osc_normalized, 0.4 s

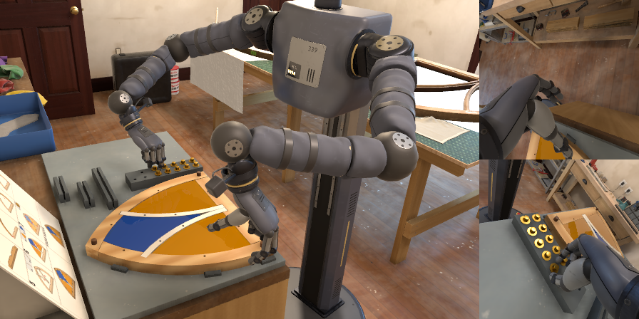R 421 -315 63, -1 3 -100, -31 95 3, 12, tips 15 28 124, 15 65 125, 6 44 74, -10 40 66, -22 39 60. L 585 291 201, 18 -29 -94, 49 -80 34, 83, tips 4 25 116, 21 -73 126, 2 -74 126, -10 -40 67, -22 -39 60. Base. Camera 1041 787 761, -59 -66 -47, -76 65 3

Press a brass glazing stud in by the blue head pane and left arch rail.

[-0.001, 0.006, -0.003, 0.000, 0.000, 0.000, 1.00, 0.000, 0.035, 0.002, 0.001, -0.036, 0.001, 0.000, 0.000, 0.000, 0.000, 0.000, 0.000, 0.000, 0.000, 0.000, 0.000, 0.000, 0.000, 0.000, 0.000, 0.000, -0.73, 0.000, 0.000, 0.000, 0.000, 0.000, 0.000, 0.000, 0.000, 0.000, 0.000, 0.000, 0.000, 0.000, 0.000, 0.000, 0.000, 0.000, 0.000]
